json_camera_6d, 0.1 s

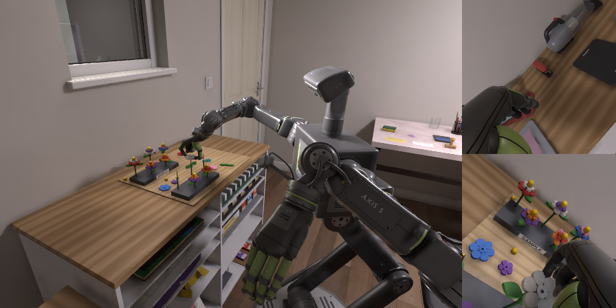R -179 23 1210, -4 92 39, -88 -22 42, 25, tips 16 20 106, 16 75 108, 6 45 63, -10 43 56, -22 42 50. L 72 219 508, -1 92 39, 70 -27 66, 96, tips 15 12 123, 21 -106 124, 4 -106 125, -13 -107 122, -28 -104 102. Base. Camera 637, 1 -92 -40
{"right": {"position": [-0.179, 0.023, 1.210], "rotation": [-0.476, 0.324, -0.818, -0.879, -0.221, 0.423], "gripper": 0.025, "thumb": [0.016, 0.020, 0.106], "index": [0.016, 0.075, 0.108], "middle": [0.006, 0.045, 0.063], "ring": [-0.010, 0.043, 0.056], "little": [-0.022, 0.042, 0.050]}, "left": {"position": [0.072, 0.219, 0.508], "rotation": [-0.714, -0.282, 0.641, 0.700, -0.274, 0.659], "gripper": 0.096, "thumb": [0.015, 0.012, 0.123], "index": [0.021, -0.106, 0.124], "middle": [0.004, -0.106, 0.125], "ring": [-0.013, -0.107, 0.122], "little": [-0.028, -0.104, 0.102]}, "base": [0.000, 0.000, 0.000]}

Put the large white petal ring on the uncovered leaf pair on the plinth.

{"right": {"position": [-0.179, 0.026, 1.211], "rotation": [-0.475, 0.324, -0.818, -0.879, -0.221, 0.423], "gripper": 0.009, "thumb": [0.016, 0.025, 0.105], "index": [0.017, 0.068, 0.106], "middle": [0.006, 0.045, 0.063], "ring": [-0.010, 0.043, 0.056], "little": [-0.021, 0.041, 0.051]}, "left": {"position": [0.072, 0.219, 0.508], "rotation": [-0.714, -0.282, 0.641, 0.700, -0.274, 0.659], "gripper": 0.096, "thumb": [0.015, 0.012, 0.123], "index": [0.021, -0.106, 0.124], "middle": [0.004, -0.106, 0.125], "ring": [-0.013, -0.107, 0.122], "little": [-0.028, -0.104, 0.102]}, "base": [0.000, 0.000, 0.000]}
